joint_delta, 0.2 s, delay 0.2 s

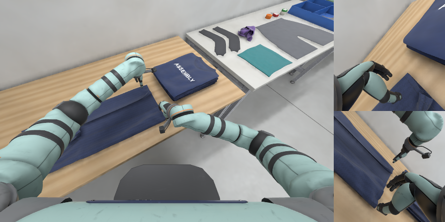R joints 40 26 -57 117 37 -92 78, 418 14 859, 13 7 -99, 88 45 15, 44, tips 13 11 104, 18 67 105, 4 67 105. L joints 58 27 -43 73 56 -103 101, 615 153 866, -8 -4 -100, -89 -44 9, 44, tips 13 -11 105, 18 -67 105, 3 -67 106. Torso joints 263. Base. Head 0 53. Camera 120 0 1375, 52 0 -86, 0 -100 0

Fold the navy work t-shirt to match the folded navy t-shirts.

R503483477465474526505500t500500500i500500500m500500500 L522454483408471559481501t500500500i500500500m500500500 B500500500
